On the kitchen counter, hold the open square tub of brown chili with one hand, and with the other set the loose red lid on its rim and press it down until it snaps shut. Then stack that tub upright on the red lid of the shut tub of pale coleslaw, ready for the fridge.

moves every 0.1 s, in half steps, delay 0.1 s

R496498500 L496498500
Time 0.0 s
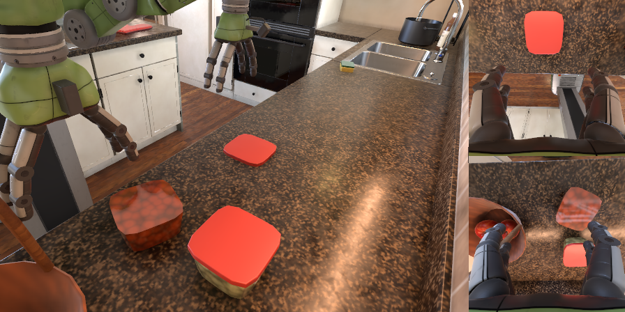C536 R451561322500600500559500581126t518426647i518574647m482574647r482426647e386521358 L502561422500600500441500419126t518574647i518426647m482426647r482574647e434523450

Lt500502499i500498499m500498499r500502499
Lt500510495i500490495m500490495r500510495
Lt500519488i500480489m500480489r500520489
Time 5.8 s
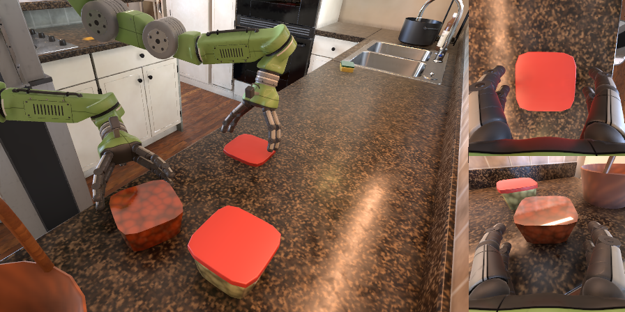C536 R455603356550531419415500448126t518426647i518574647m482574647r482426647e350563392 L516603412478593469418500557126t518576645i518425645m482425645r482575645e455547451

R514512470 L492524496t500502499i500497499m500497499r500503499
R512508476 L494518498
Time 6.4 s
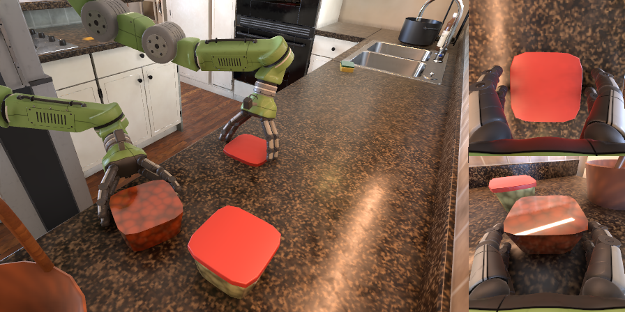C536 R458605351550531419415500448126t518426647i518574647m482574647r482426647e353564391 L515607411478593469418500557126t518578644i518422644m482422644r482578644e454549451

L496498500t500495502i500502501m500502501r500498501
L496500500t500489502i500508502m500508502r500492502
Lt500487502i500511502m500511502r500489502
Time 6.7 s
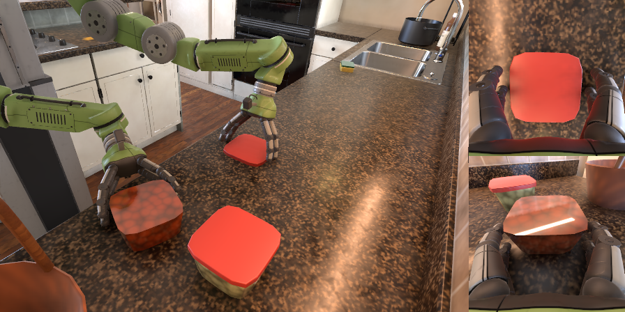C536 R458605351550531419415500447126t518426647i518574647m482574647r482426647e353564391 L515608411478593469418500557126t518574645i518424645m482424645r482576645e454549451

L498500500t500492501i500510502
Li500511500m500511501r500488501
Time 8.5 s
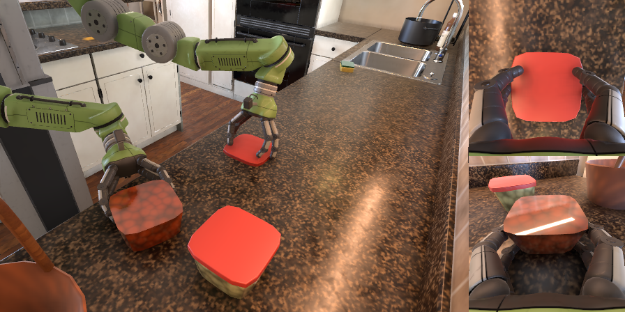C536 R458605351550531419415500448108t518437648i518561647m482553647r482445647e353564391 L516607411479593469418500557079t518552647i518457647m482430646r482571646e454549451

Lt500498500m500513503r500487503
L494504500t500498500m500513503
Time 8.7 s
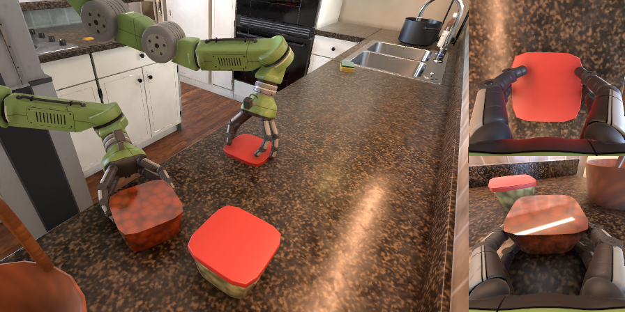C536 R458605351550531419415500447108t518437648i518561647m482553647r482445647e353564391 L516607411479593469418500557072t518551647i518463647m482430646r482571646e454549451

Ri500452496r500542496
hold
hold
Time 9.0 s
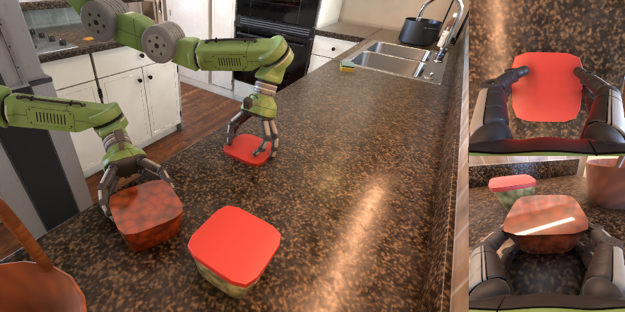C536 R458605351550531419415500447108t518437648i518561647m482553647r482445647e353564391 L516607411479593469418500557070t518550647i518464647m482430646r482571646e454549451

hold
hold
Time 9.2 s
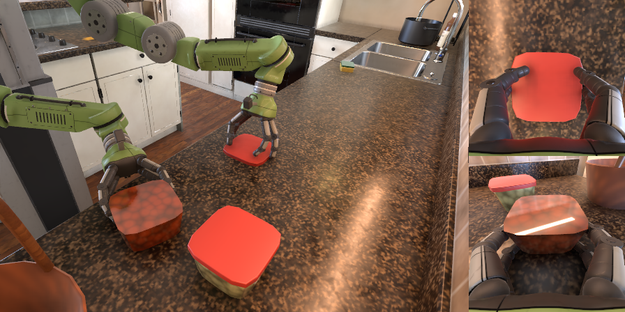C536 R458605351550531419415500447108t518437648i518561647m482553647r482445647e353564391 L516607411479593469418500557070t518550647i518464647m482430646r482571646e454549451

hold
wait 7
L494502500
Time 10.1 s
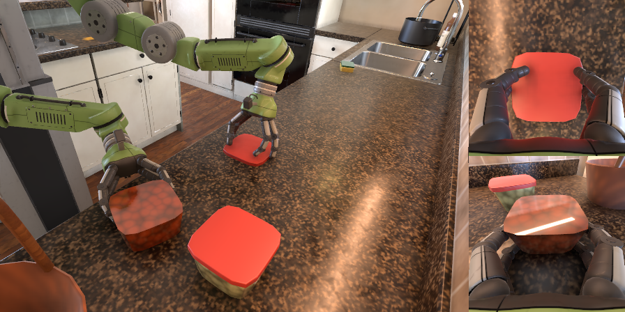C536 R458605351550531419415500447108t518437648i518561647m482553647r482445647e353564391 L516607411479593469418500557070t518550647i518464647m482431646r482571646e454549451

L494486500
L494470496
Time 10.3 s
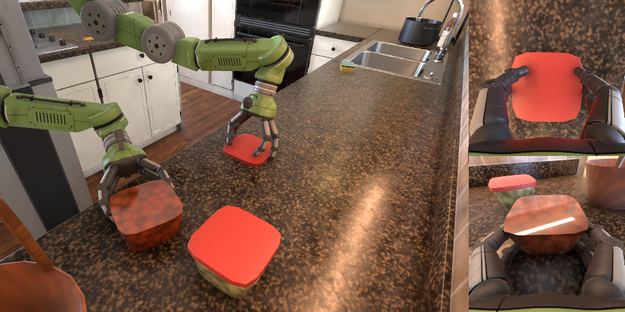C536 R458605351550531419415500447108t518437648i518561647m482553647r482445647e353564391 L515607411478593469418500557069t518550647i518464647m482431646r482570646e454549451

L486450482500502500500
L474444464500506500500
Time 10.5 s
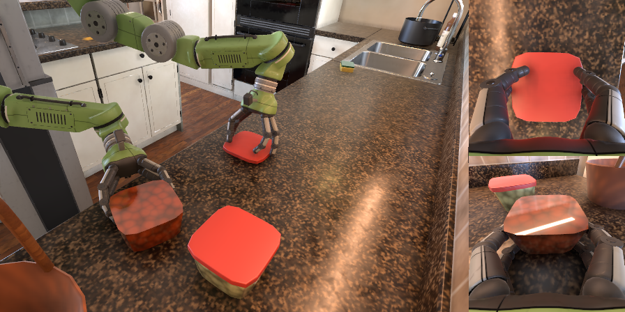C536 R458605351550531419415500448108t518437648i518561647m482553647r482445647e353564391 L515602410478593469418500558069t518550647i518464647m482431646r482570646e454547450

R496498500 L461450440502510500500
L451460421502514500500
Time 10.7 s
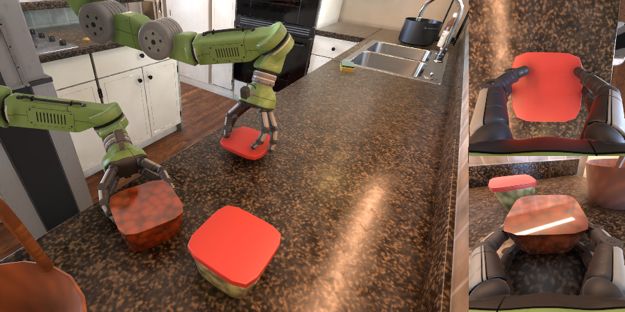C536 R458605351550531419415500448108t518437648i518561647m482553647r482445647e353564391 L512597404478593470420500560069t518550647i518464647m482431646r482570646e452545447

L445466413500516500500e483488454
L445468413500514500500e487488454
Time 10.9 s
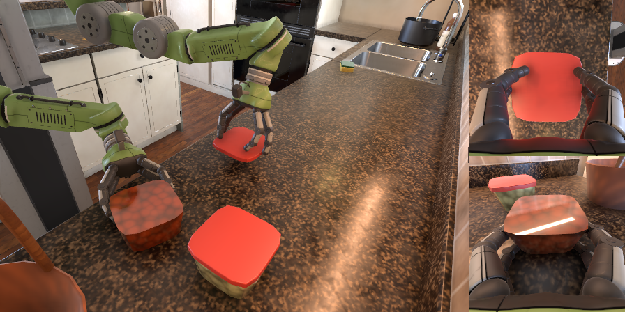C536 R458605351550531419415500448108t518437648i518561647m482553647r482445647e353564391 L506593395477593472424500565069t518550647i518464647m482431646r482570646e450544443

L445470413500514502500e489486452
L445470411500514502500
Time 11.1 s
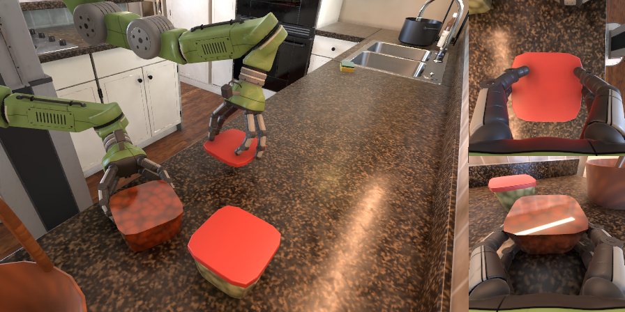C536 R458605351550531419415500448108t518437648i518561647m482553647r482445647e353564391 L501590386475593474427500568069t518550647i518464647m482431646r482570646e448543438

L445474411500514500500
L445476411500516500500
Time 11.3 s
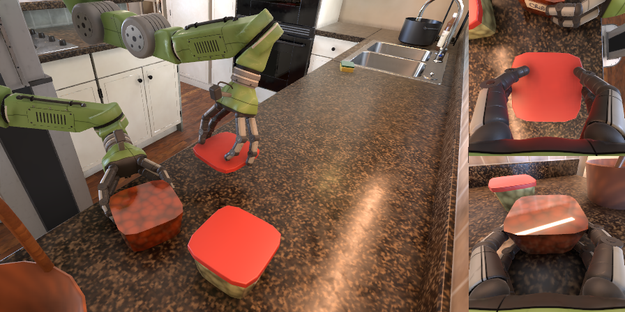C536 R458605351550531419415500448108t518437648i518561647m482553647r482445647e353564391 L495588377473593475431499572069t518550647i518464647m482431646r482570646e447541433

L443480411498516500500
L443482411498514500500
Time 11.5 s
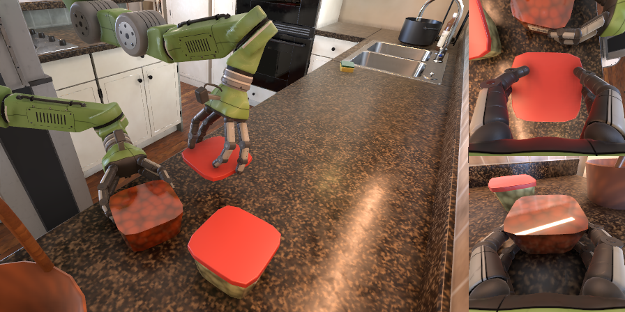C536 R458605351550531419415500448108t518437648i518561647m482553647r482445647e353564391 L490586368472593477435499576069t518550647i518464647m482431646r482570646e445538427

L443486411498514500500
L445486411498514500500
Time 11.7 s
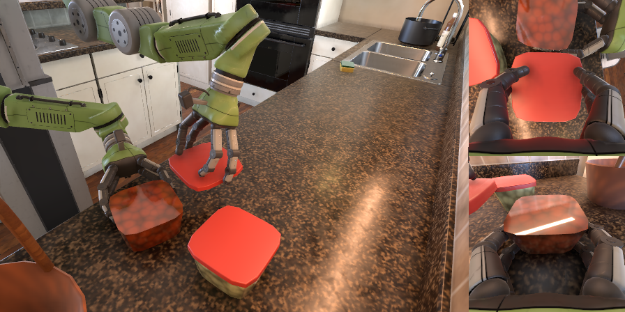C536 R458605351550531419415500448108t518437648i518561647m482553647r482445647e353564391 L484585358470593478439500579069t518550647i518464647m482431646r482570646e444536422

Re502500500 L445492417498514500500e491480446
Ri500451496m500460495 L447498427498512500500
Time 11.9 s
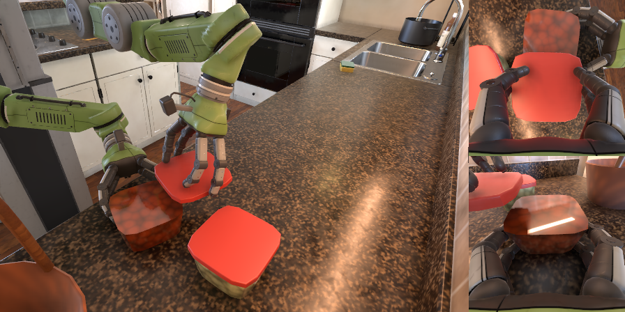C536 R458605351550531419415500448108t518437648i518561647m482553647r482445647e353564391 L479584349469593479443500582069t518550647i518465647m482431646r482570646e443533416

L453512449498508500500
L462522472
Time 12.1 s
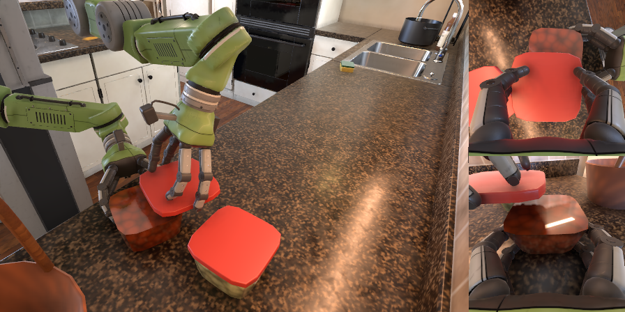C536 R458605351550531419415500447108t518437648i518561647m482553647r482445647e353564391 L474585343468593480446500584069t518550647i518465647m482431646r482570646e441532412

L470528490
L476524500
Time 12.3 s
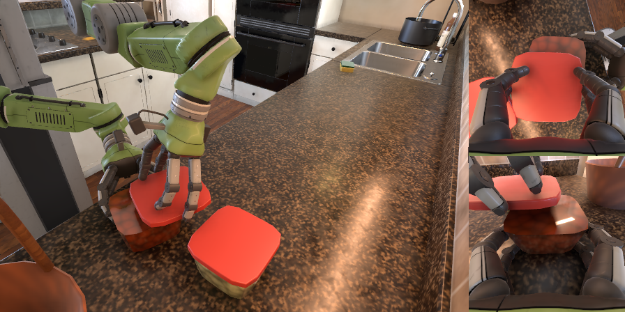C536 R458605351550531419415500447108t518437648i518561647m482553647r482445647e353564391 L471588341468593480446500584069t518550647i518465647m482431646r482570646e439535412

L486516504
L494504502
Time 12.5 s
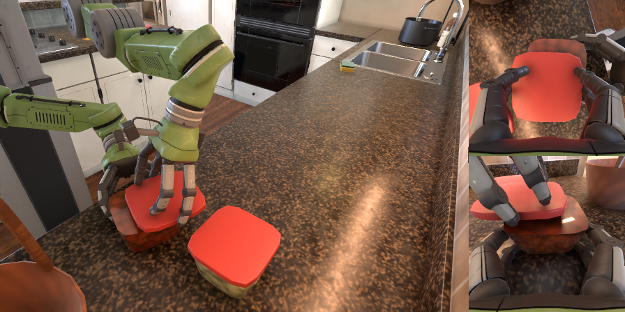C536 R458605351550531419415500447108t518437648i518561647m482553647r482445647e353564391 L469590341468593480446500584069t518550647i518465647m482431646r482570646e438537412

hold
hold
hold
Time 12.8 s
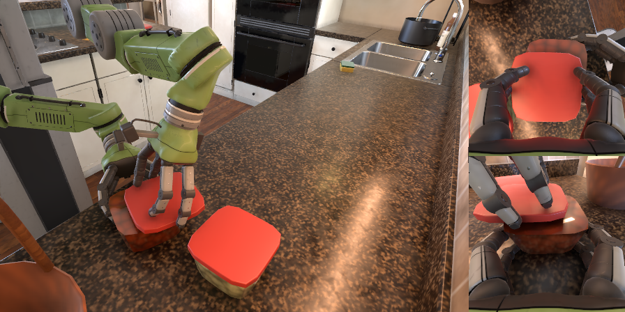C536 R458605351550531419415500447108t518437648i518561647m482553647r482445647e353564391 L469590341468593480446500584069t518550647i518465647m482431646r482570646e438537412

hold
L498498504
L498498506
hold
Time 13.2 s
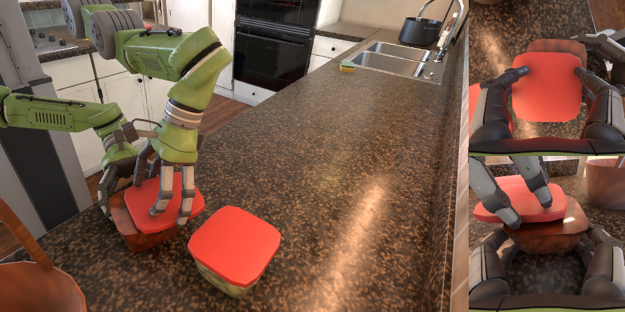C536 R458605351550531419415500447108t518437648i518561647m482553647r482445647e353564391 L469590342468593480446500584069t518550647i518465647m482431646r482570646e438537412

hold
hold
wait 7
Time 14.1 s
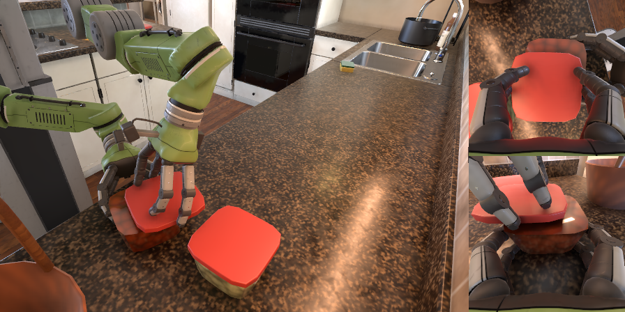C536 R458605351550531419415500447108t518437648i518561647m482553647r482445647e353564391 L469590342468593480446500584069t518550647i518465647m482431646r482570646e438537412

hold
hold
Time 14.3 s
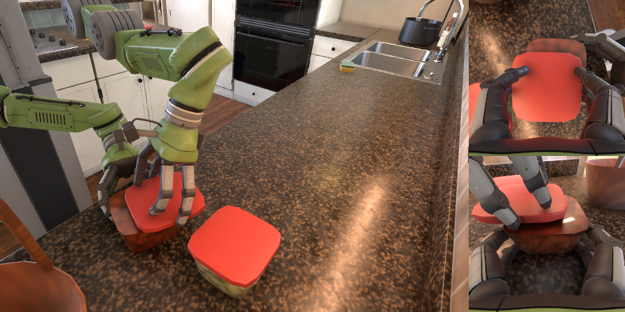C536 R458605351550531419415500447108t518437648i518561647m482553647r482445647e353564391 L469590342468593480446500584069t518550647i518465647m482431646r482570646e438537412

L498498502
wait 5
Rt500530501i500450495
hold
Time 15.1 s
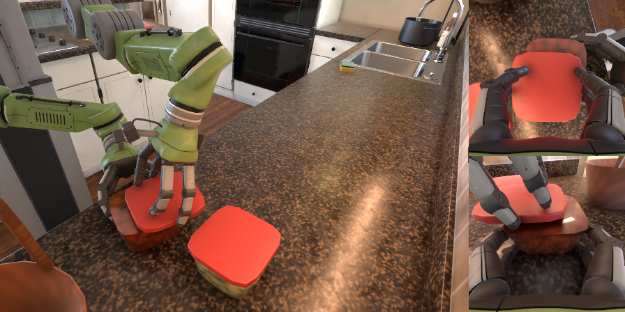C536 R458605351550531419415500447108t518437648i518561647m482553647r482445647e353564391 L470590342468593480446500584069t518550647i518465647m482431646r482570646e438537412

hold
hold
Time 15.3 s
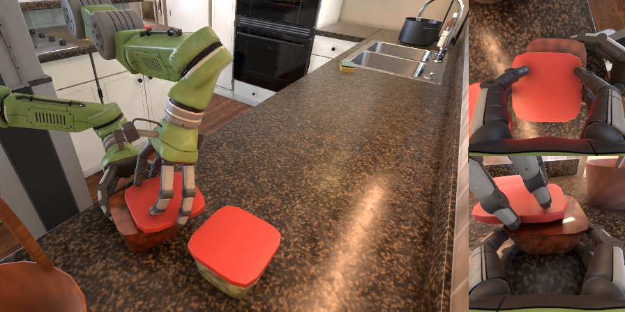C536 R458605351550531419415500447108t518437648i518561647m482553647r482445647e353564391 L470590342468593480446500584069t518550647i518465647m482431646r482570646e438537412

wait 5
L482498500
L466498498500502500500
L456498497
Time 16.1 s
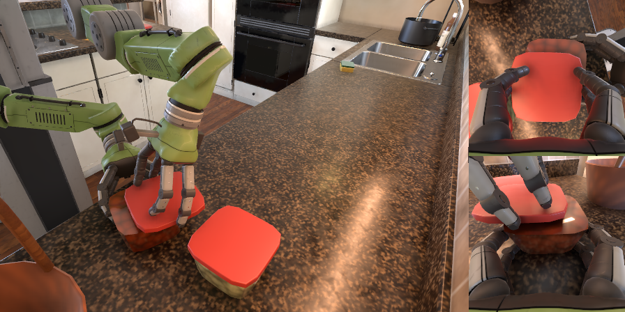C536 R458605351550531419415500447108t518437648i518561647m482553647r482445647e353564391 L467590341468593480446500584069t518550647i518465647m482431646r482570646e436539413

L456500497
L468506500
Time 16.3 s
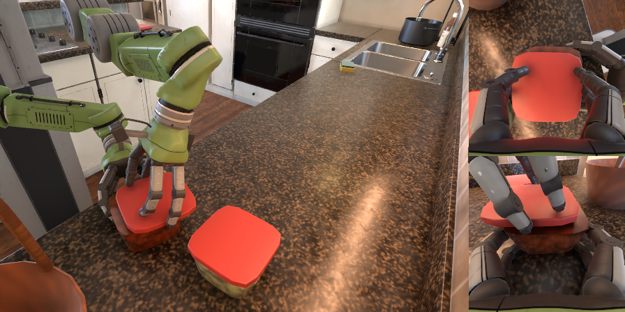C536 R458605351550531419415500447108t518437648i518561647m482553647r482445647e353564391 L463590341468593480447500585069t518550647i518465647m482431646r482570646e433541413

L484514502
L496518502
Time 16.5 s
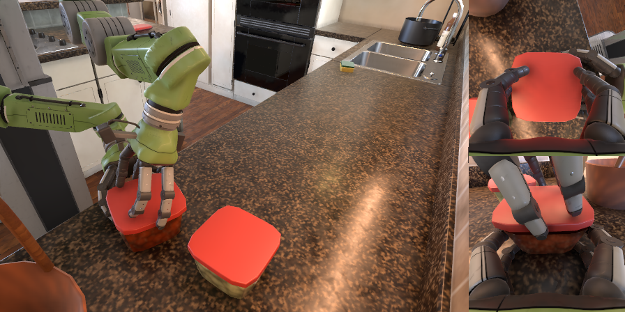C536 R458605351550531419415500447108t518437648i518561647m482553647r482445647e353564391 L460591341468593480447500585069t518550647i518465647m482431646r482570646e432542414

L498522502
L498526502
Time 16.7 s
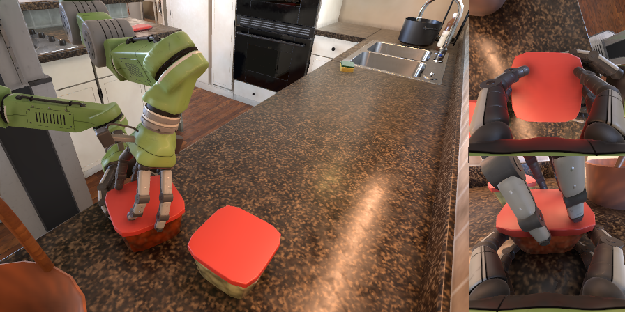C536 R458605351550531419415500447108t518437648i518561647m482553647r482445647e353564391 L460592340468593480447501585069t518550647i518465646m482431646r482571645e432542413

L498532504
L498532504
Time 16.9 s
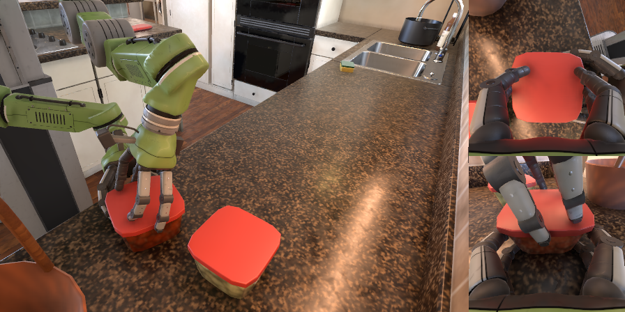C536 R457605351550531419415500447108t518437648i518561647m482553647r482445647e353564391 L461593340468592479447501585069t519551647i518466646m482432646r482572645e433542413

hold
hold
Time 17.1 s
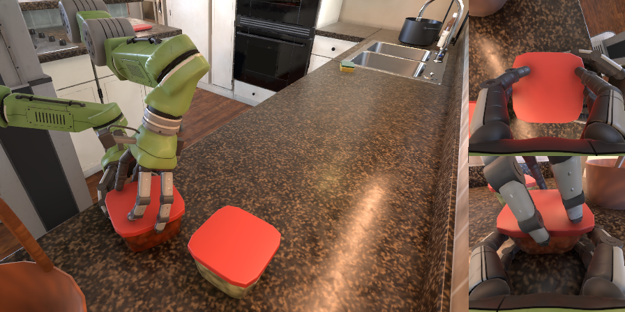C536 R457605351550531419415500447108t518437648i518561647m482553647r482445647e353564391 L461593340467592479447501585070t519552647i518466646m482433647r482573645e433542413

L496520506
L496510506
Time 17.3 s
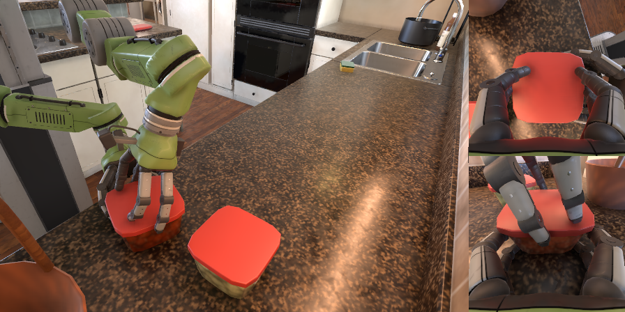C536 R457605351550531419415500447108t518437648i518561647m482553647r482445647e353564391 L461593340467592479447500585070t519552647i518466645m482433647r482573645e433542413

L496500504
L496492504
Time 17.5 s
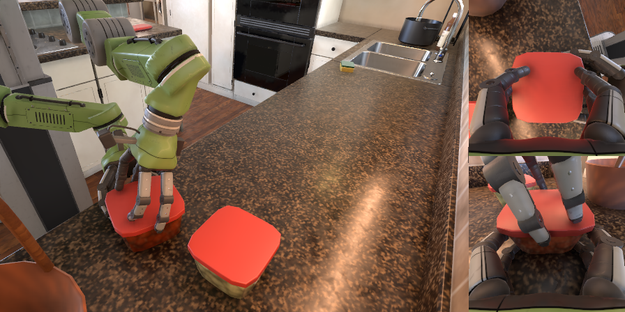C536 R458605351550531419415500447108t518437648i518561647m482553647r482445647e353564391 L461593340467592480447500585069t519551647i518465646m482432646r482572645e433542413

L496490504
hold
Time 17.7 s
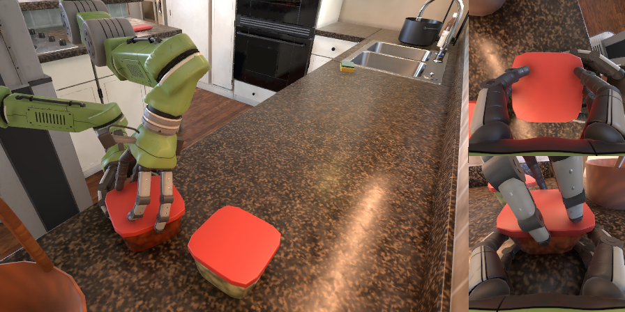C536 R458605351550531419415500447108t518437648i518561647m482553647r482445647e353564391 L460592341468593480447500585069t518550647i518465646m482431646r482571646e432542413

hold
Rt500531501m500461495r500541495
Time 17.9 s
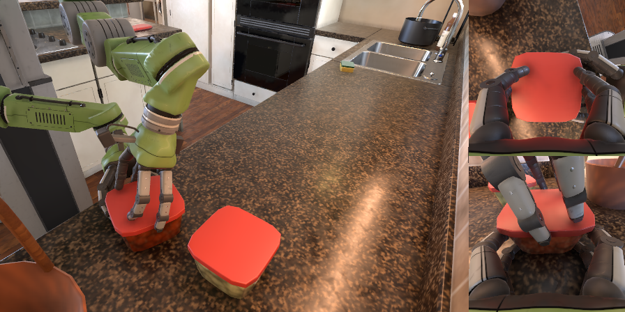C536 R458605351550531419415500447108t518437648i518561647m482553647r482445647e353564391 L460592341468593480447500585069t518550647i518465646m482431646r482570646e432542414

hold
hold
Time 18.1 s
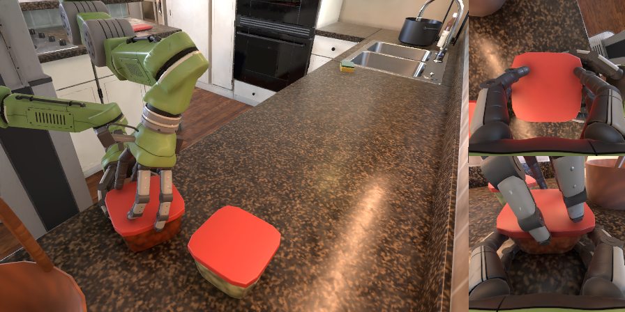C536 R458605351550531419415500447108t518437648i518561647m482553647r482445647e353564391 L460592341468593480447500585069t518550647i518465646m482431646r482570646e432542414

hold
hold
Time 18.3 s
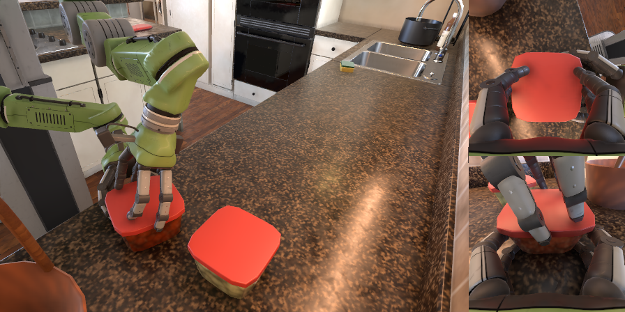C536 R458605351550531419415500447108t518437648i518561647m482553647r482445647e353564391 L460592341468593480447500585069t518550647i518465646m482431646r482570646e432542414

hold
hold
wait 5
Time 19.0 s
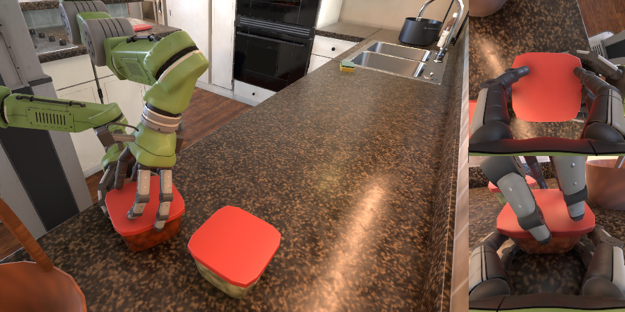C536 R458605351550531419415500447108t518437648i518561647m482553647r482445647e353564391 L460592341468593480447500585069t518550647i518465646m482431646r482570646e432541413

hold
hold
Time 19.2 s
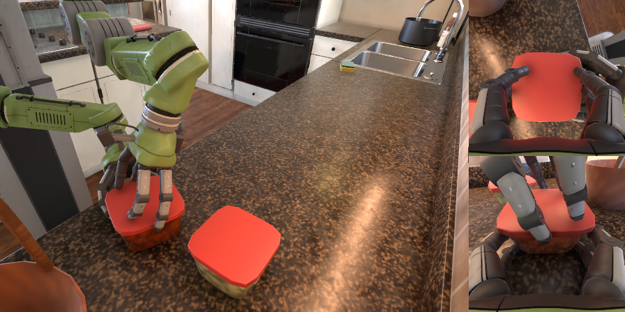C536 R458605351550531419415500447108t518437648i518561647m482553647r482445647e353564391 L460592341468593480447500585069t518550647i518465646m482431646r482570646e432541413

hold
hold
hold
Ri500449495
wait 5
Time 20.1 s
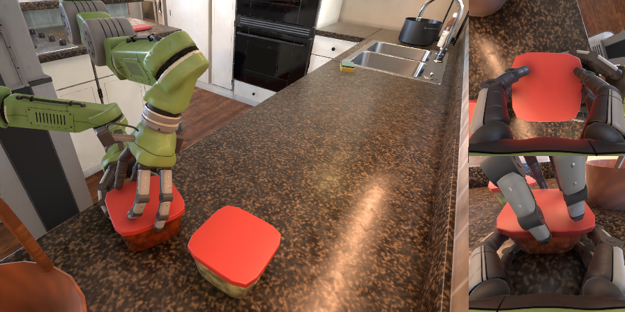C536 R458605351550531419415500447108t518437648i518561647m482553647r482445647e353564391 L460592341468593480447500585069t518550647i518465646m482431646r482570646e432541413

hold
hold
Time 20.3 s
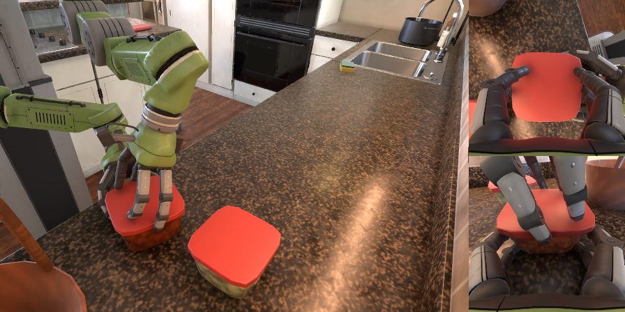C536 R458605351550531419415500447108t518437648i518561647m482553647r482445647e353564391 L460592341468593480447500585069t518550647i518465646m482431646r482570646e432541413

hold
hold
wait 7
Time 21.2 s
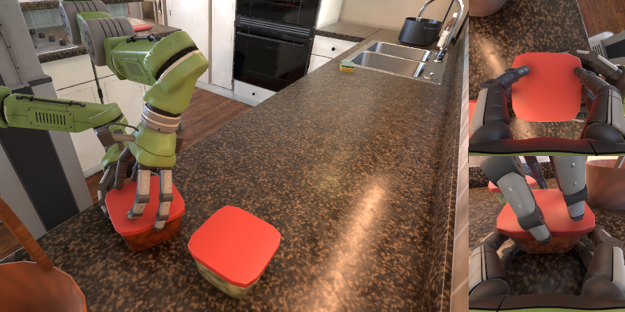C536 R458605351550531419415500447108t518437648i518561647m482553647r482445647e353564391 L460592341468593480447500585069t518550647i518465646m482431646r482570646e432541413

hold
hold
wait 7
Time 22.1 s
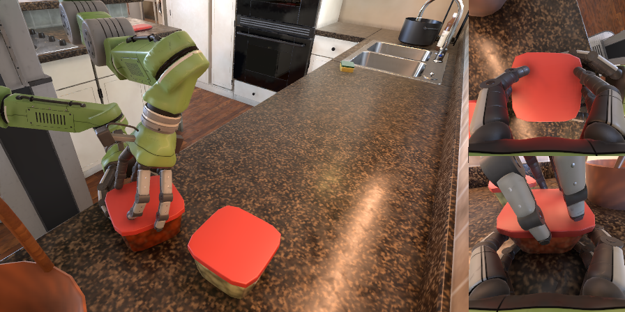C536 R458605351550531419415500447108t518437648i518561647m482553647r482445647e353564391 L460592341468593480447500585069t518550647i518465646m482431646r482570646e432541413

hold
hold
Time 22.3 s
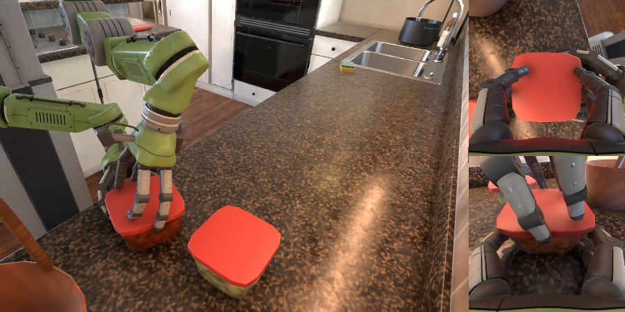C536 R458605351550531419415500447108t518437648i518561647m482553647r482445647e353564391 L460592341468593480447500585069t518550647i518465646m482431646r482570646e432541413

hold
hold
hold
Ri500448495r500540495
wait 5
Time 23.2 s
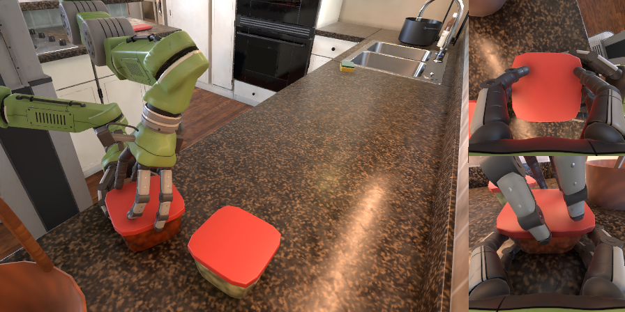C536 R458605351550531419415500447108t518437648i518561647m482553647r482445647e353564391 L460592341468593480447500585069t518550647i518465646m482431646r482570646e432541413

hold
hold
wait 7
